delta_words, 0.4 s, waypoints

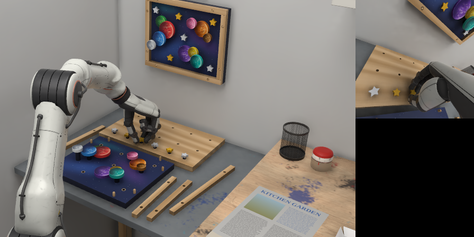R -102 843 1486, 0 100 -1, 87 0 50, 11, tips 21 51 176, 34 83 178, 9 83 177, -14 57 88, -30 56 79. Base. Camera 886, 2 46 89, 100 -3 0

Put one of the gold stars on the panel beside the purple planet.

R up 8 close 11t501513496i498493498m500495498r500501494l500501496 B500500500
